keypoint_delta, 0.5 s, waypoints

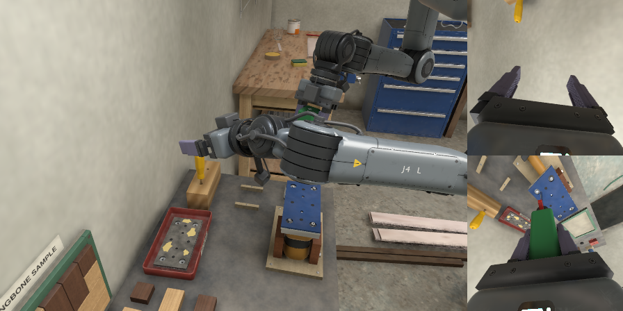R 178 394 708, -26 92 -28, 73 0 -68, 46. L -60 351 605, -61 41 68, -75 0 -67, 94. Base. Camera 1564, 0 55 84, 100 0 0

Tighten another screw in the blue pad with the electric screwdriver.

R539492493508500494492500505 L501501500 B500500500
